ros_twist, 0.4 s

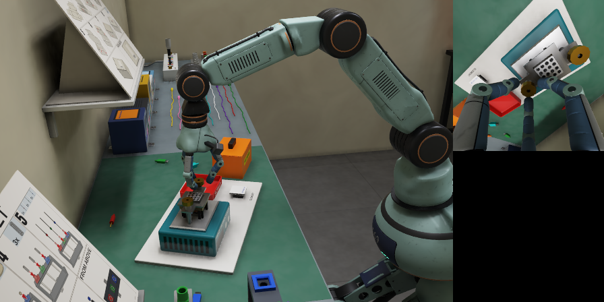R 543 17 946, 1 0 -100, 100 3 1, 36, tips 0 -26 146, 22 13 146, -22 13 146. Base. Camera 558 987 1469, -8 -90 -42, -99 11 -4

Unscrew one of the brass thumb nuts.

twist: {linear: {x: 0.000, y: 0.001, z: 0.000}, angular: {x: 0.01, y: -0.01, z: -2.07}}
gripper: {position: 0.036}
thumb: {thumb_x: 0.000, thumb_y: 0.000, thumb_z: 0.000}
index: {index_x: 0.000, index_y: 0.000, index_z: 0.000}
middle: {middle_x: 0.000, middle_y: 0.000, middle_z: 0.000}
cmd_vel: {linear: {x: 0.000, y: 0.000}, angular: {z: 0.000}}
